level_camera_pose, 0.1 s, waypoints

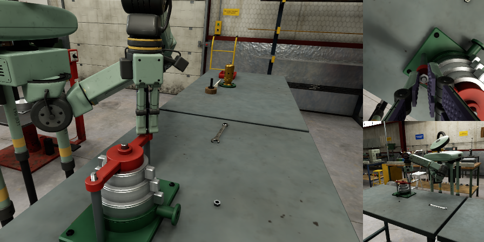R -67 196 455, 0 100 1, 31 1 -95, 11. Base. Camera 359, 2 38 92, 100 -4 0
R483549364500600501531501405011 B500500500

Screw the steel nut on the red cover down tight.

R483549363500600500464500407000 B501500500
